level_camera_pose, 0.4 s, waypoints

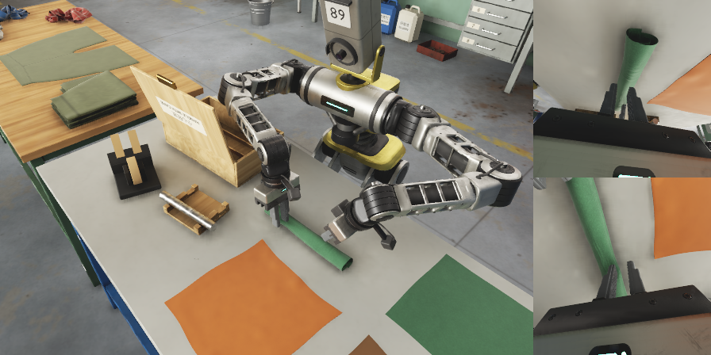R 36 742 690, 10 99 -11, -75 0 -66, 20. L 155 717 620, -33 87 37, -75 0 -66, 19. Base. Camera 780, 0 66 76, 100 0 0
R509685422510599489425500434020 L539679405467587537425500434019 B500500500

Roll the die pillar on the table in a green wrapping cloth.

L540683406467587537424499434019
